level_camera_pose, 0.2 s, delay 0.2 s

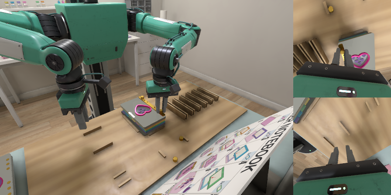R -198 330 365, 0 100 -1, 10 -1 -99, 24. L 55 376 488, 0 100 0, -99 0 -16, 13. Base. Camera 449, 0 55 84, 100 0 0
R450583341500600499510499401024 L514594372500600500401500484013 B500500500

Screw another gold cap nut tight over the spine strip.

R450582341 L514594372500600501401500484028
